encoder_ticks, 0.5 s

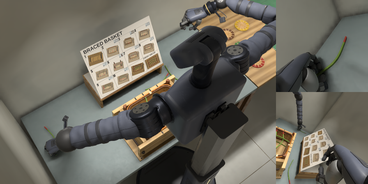R joints 69 90 -79 110 138 -48 -69, 439 -316 1142, 13 28 -95, 40 86 31, 9, tips 17 30 106, 18 64 108, 6 43 74, -10 40 66, -22 39 59. L joints 53 55 -117 69 27 -44 134, 440 531 756, 0 0 -100, -44 -90 0, 9, tips 17 -30 107, 18 -65 108, 6 -43 74, -10 -40 66, -22 -39 60. Torso joints 850. Base. Camera -335 554 2410, 42 -30 -86, -59 -81 0
2832,3069,1150,3296,3613,1501,1263,9,17,30,106,18,64,108,6,43,74,-10,40,66,-22,39,59,2656,2671,722,2831,2358,1546,3576,9,17,-30,107,18,-65,108,6,-43,74,-10,-40,66,-22,-39,60,850,0,0,2048

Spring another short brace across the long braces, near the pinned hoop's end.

2832,3069,1150,3296,3613,1501,1262,9,17,30,106,18,65,108,6,44,74,-10,40,66,-21,39,58,2653,2671,727,2829,2357,1545,3575,1,17,-35,107,18,-59,108,6,-44,74,-10,-40,66,-21,-39,60,850,0,0,2048
